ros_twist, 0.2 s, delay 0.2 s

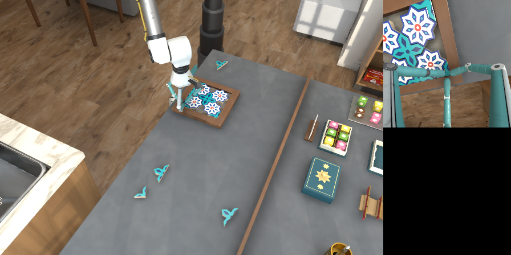R 158 -690 12, 3 2 -100, -71 -70 -3, 13, tips 0 -12 167, 12 7 168, -12 7 168. Base. Camera 564 -1480 967, -27 57 -78, 90 43 0

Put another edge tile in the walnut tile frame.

twist: {linear: {x: 0.037, y: 0.038, z: 0.199}, angular: {x: -0.50, y: -0.17, z: -0.02}}
gripper: {position: 0.037}
thumb: {thumb_x: 0.000, thumb_y: -0.013, thumb_z: 0.000}
index: {index_x: 0.012, index_y: 0.008, index_z: 0.000}
middle: {middle_x: -0.010, middle_y: 0.008, middle_z: 0.000}
cmd_vel: {linear: {x: 0.000, y: 0.000}, angular: {z: 0.00}}
